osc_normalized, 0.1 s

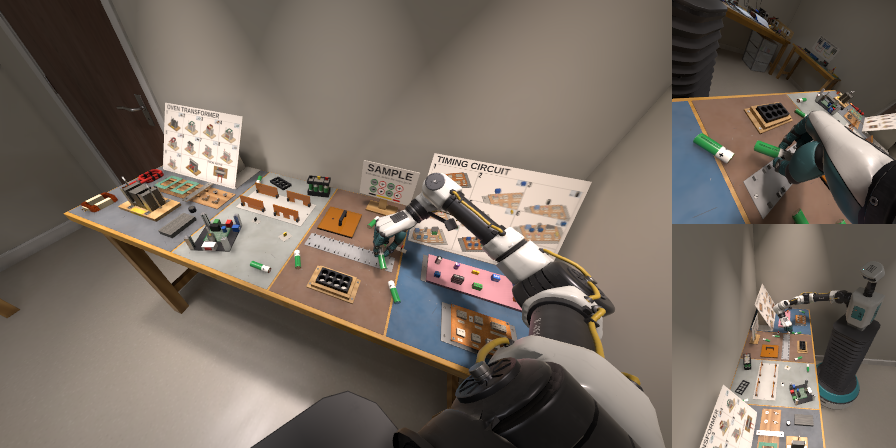R 403 -396 64, -4 25 -97, 30 93 22, 5, tips 15 33 124, 16 61 125, 7 45 62, -10 43 56, -22 42 51. Base. Head -30 38. Camera 106 -49 566, 63 -39 -67, -50 -87 4

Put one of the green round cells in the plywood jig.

[-0.002, 0.027, 0.003, 0.007, -0.077, 0.074, 1.00, 0.000, 0.000, 0.000, 0.000, 0.000, 0.000, 0.000, 0.000, 0.000, 0.000, 0.000, 0.000, 0.000, 0.000, 0.000, 0.000, 0.000, 0.000, 0.000, 0.000]
